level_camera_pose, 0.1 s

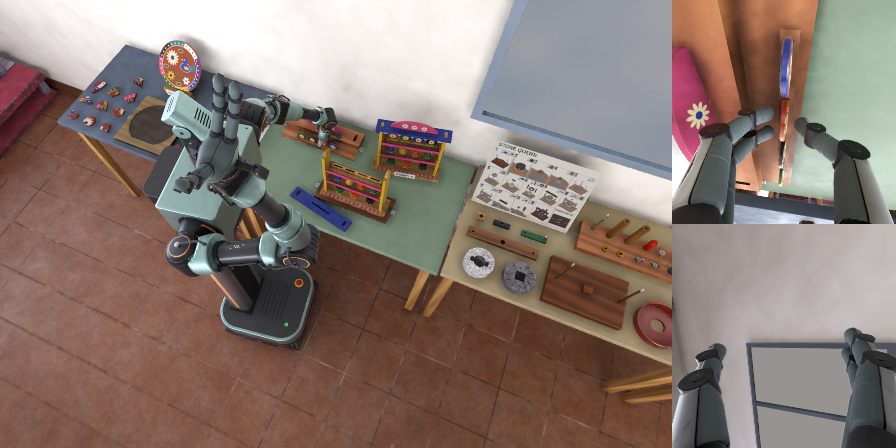R -187 466 362, 14 -93 -35, 38 -28 88, 126, tips 0 -75 146, 12 74 147, -12 74 147. L -109 1750 1308, -15 97 18, -42 11 -90, 22, tips 0 20 146, 12 -19 147, -12 -19 146. Base. Camera 2553, -2 90 44, 100 3 0
R453616341514407465538472588126t500500500i500500500m500500500 L473937577485597518458511410022t500500500i500500500m500500500 B500500500

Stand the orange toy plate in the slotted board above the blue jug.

L473938577485597518459511410017t500495500i500504500m500503500
